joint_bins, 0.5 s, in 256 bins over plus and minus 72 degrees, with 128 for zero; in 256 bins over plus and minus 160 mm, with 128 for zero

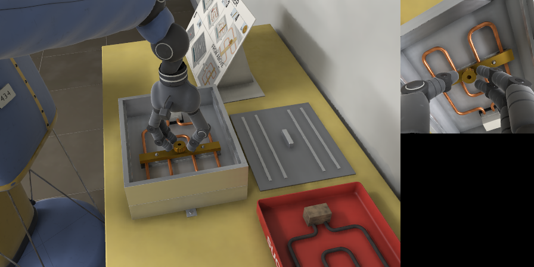R joints 138 34 -123 120 -68 31 2, 643 -168 928, 0 0 -100, -98 21 0, 32, tips 0 -28 176, 15 27 178, -15 26 178. Torso joints 443. Camera 795 -886 1580, -11 75 -65, 99 10 -5

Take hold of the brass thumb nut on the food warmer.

132 126 122 129 134 129 38 53 128 128 128 128 128 128 128 128 128 128
